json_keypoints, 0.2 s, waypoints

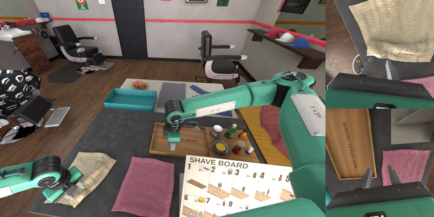R 463 -115 181, 1 -2 -100, -98 18 -1, 45. L 364 325 75, -1 0 -100, 74 -67 -1, 36. Base. Head -9 41. Camera 138 -13 697, 74 -13 -66, -16 -99 0
{"right": {"points": [462.5, -112.8, 301.3, 495.3, -121.1, 181.7, 431.3, -109.1, 181.0]}, "left": {"points": [365.8, 325.5, 195.3, 385.3, 306.3, 75.1, 343.6, 344.1, 75.5]}, "base": [0.0, 0.0, 0.000], "head": [-0.166, 0.715]}

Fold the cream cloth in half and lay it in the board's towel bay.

{"right": {"points": [465.2, -87.0, 290.5, 497.8, -95.1, 170.8, 434.1, -81.5, 170.3]}, "left": {"points": [365.7, 325.8, 195.0, 385.3, 306.6, 74.9, 343.4, 344.2, 75.2]}, "base": [0.1, 0.0, 0.001], "head": [-0.165, 0.716]}
